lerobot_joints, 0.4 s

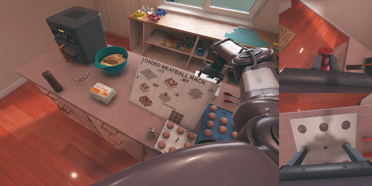R joints 78 55 -120 26 -58 29 -55, 467 -682 68, 5 -7 -100, -79 -62 0, 110. L joints 119 97 -103 121 -77 -34 -8, 482 504 347, 61 42 -67, 77 -51 38, 21. Torso joints 903. Base. Head -23 53. Camera 124 -31 692, 55 -24 -80, -40 -92 0
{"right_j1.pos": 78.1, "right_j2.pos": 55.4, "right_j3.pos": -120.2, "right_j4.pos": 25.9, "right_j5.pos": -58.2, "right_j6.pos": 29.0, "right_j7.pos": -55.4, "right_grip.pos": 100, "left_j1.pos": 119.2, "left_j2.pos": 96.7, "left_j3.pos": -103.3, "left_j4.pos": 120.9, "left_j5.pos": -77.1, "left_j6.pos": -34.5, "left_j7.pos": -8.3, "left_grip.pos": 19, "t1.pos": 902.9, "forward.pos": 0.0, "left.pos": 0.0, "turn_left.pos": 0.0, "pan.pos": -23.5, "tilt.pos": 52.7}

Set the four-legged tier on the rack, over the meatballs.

{"right_j1.pos": 75.3, "right_j2.pos": 52.8, "right_j3.pos": -121.6, "right_j4.pos": 21.8, "right_j5.pos": -56.3, "right_j6.pos": 32.4, "right_j7.pos": -54.5, "right_grip.pos": 100, "left_j1.pos": 119.3, "left_j2.pos": 96.8, "left_j3.pos": -103.2, "left_j4.pos": 120.9, "left_j5.pos": -77.1, "left_j6.pos": -34.5, "left_j7.pos": -8.3, "left_grip.pos": 8, "t1.pos": 902.9, "forward.pos": 0.1, "left.pos": 0.1, "turn_left.pos": 0.0, "pan.pos": -23.4, "tilt.pos": 52.7}
